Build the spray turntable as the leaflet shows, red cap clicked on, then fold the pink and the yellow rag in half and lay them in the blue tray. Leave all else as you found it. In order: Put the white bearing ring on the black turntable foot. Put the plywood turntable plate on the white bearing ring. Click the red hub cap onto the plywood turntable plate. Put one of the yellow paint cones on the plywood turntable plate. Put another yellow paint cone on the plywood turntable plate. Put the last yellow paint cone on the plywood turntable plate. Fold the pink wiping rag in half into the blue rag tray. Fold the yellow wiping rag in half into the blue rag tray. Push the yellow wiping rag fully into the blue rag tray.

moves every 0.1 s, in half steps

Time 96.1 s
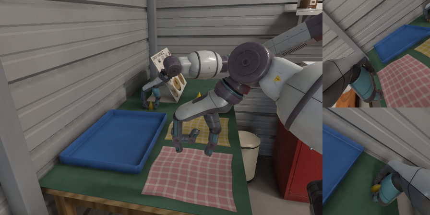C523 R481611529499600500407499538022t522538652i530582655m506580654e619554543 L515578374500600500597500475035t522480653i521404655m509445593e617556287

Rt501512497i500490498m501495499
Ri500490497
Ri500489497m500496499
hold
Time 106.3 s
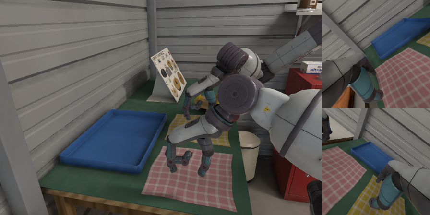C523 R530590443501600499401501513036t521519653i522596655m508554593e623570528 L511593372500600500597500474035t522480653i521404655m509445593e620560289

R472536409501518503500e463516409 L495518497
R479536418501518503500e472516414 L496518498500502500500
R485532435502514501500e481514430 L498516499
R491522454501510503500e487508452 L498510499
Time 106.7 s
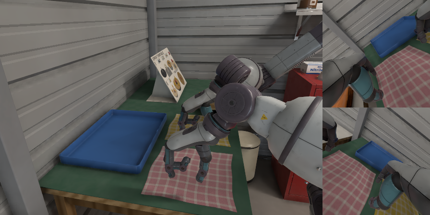C523 R525597426501600500403501525035t521520653i522596655m508554593e616573510 L510597372500600500596500473035t522480653i521404655m509445593e621561289

R495512477e496504475 L500504500
R499504493
hold
hold
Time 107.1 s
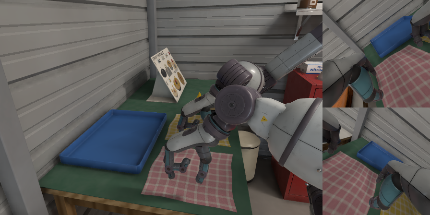C523 R524599423500600500404500527035t521520653i522596655m508554593e615574507 L510598372500600500596500473035t522480653i521404655m509445593e621561289

R502518501499500497500 L500518500501500498500
R503534499 L500534500
R503548499499500497500 L502548501499500497500
R502546501497500496500 L500546500497500496500
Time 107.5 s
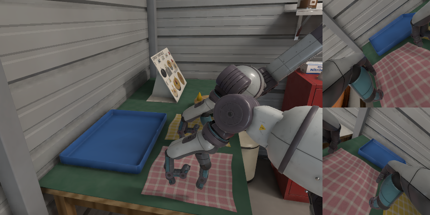C523 R525605423501600500404501527035t521520653i522596655m508554593e617576507 L510604372502600500596499473035t522480653i521404655m509445593e622563291

R502538501 L500536500
R502524501 L498522499
R500510500500500500500 L500512500
L500504500501500498500
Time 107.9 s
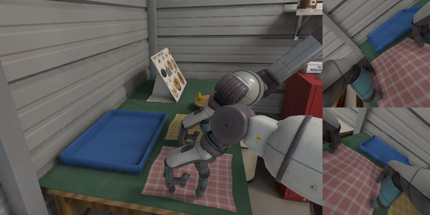C523 R525610423503600499404503527035t521520653i522596655m508554593e619578506 L510610372503600499596497473035t522480653i521404655m509445593e623565292

L500500500
hold
Ri499500500
R500506500 L500504500
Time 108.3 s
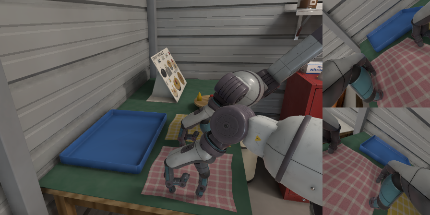C523 R525611423503600499404503527035t521520653i521596655m508554593e619578506 L510610372503600499596497473035t522480653i521404655m509445593e622565292

R500508500 L500510500
R502510501 L500514500
Ri500501500 L500514500
R500512500 L500516500
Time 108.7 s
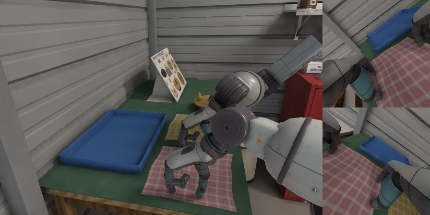C523 R525611423502600499404502527036t521520653i521597654m508554593e620578506 L510611372502600500596498473034t522480653i521405655m509445593e623565292

Li500499500
hold
R499512502
Ri500499500
Li500498500
Rt500502500i500498500 Lt500498500i500501500
Rt500505500i500495501 Lt500495500i501504500
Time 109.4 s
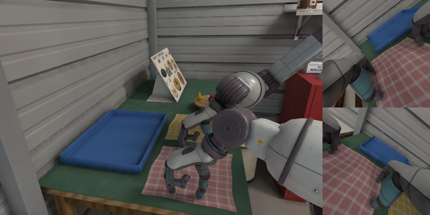C523 R525611423501600499404501527035t521520653i521597654m508554593e620578506 L510611372501600500596499473034t522480653i521405654m509445593e623565292

hold
Rt500505500i501495500 Lt500496500
Ri501494500 Lt500497500
Rt500505499i501492499m500500499 Li500504501
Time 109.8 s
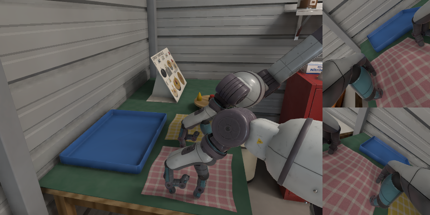C523 R525611423501600499404501527029t521526653i521595655m508554593e620578507 L510611372501600500596499473029t522475653i521406654m509445593e623565292

Rt501511498i502485498m500499496
Rt502516496i503479496
Rt501513497m500500496 Lt500498500
R504512497t499491502i500501501m500501503 L504514500t500492499i501508499m500500498
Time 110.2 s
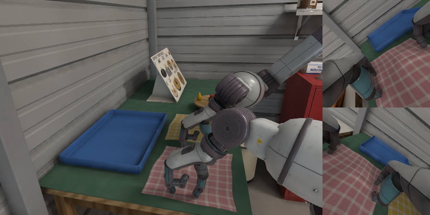C523 R525611423501600499404502527007t523541650i523582653m508553589e620578507 L510611372501600500596499473027t522473653i521407655m509445593e623565292

Ri498508502m500500503 Lt501488498i502513498m500501496
R501512498i498511502m500500503 Lt500489498i502514498
Rt500500501i499505502m500501502 L503514499t499504501i500502500m500500502
Rt500506500i500501501m500501501 Lt499504502i500501501
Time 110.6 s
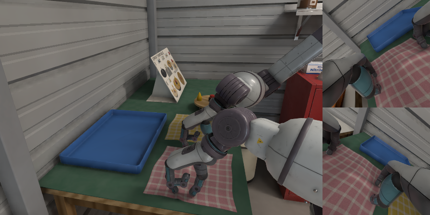C523 R525611423502600499404502527020t521528653i523583654m508554592e620578506 L510611372501600500596499473014t522463652i522413654m509446590e623565292

Ri500500501 Lt499502501i500503500
Rt500505499 Li500504500
Rt501509498i501494499m500500497 Li501505500
Rt501515496i502488497m500499496
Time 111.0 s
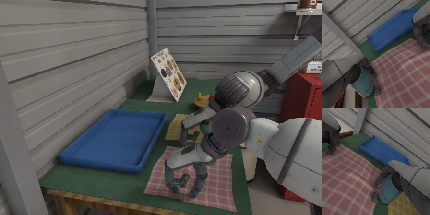C523 R525611423502600499404502527011t522536653i523581654m508554592e620578506 L510611372502600500596498473016t521466653i522414655m509446592e623565292

R501512498t501514496i502488497m500500496 Lt500501500i500502500
Rt500507498m500500496 Lt501496499i501505499
R504512497t500501500i501494499m500500496 Lt501490498i501510498m500500496
Rt499497501i500498500m500500496 Lt501485496i502516496
